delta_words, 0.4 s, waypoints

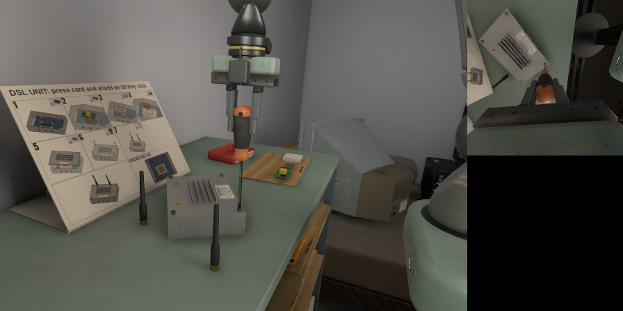R 21 105 566, 0 100 0, 94 0 -34, 31. Base. Camera 322, 1 28 96, 100 -4 0

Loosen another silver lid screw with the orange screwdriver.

R right 2 down 3 ccw 54 close 9
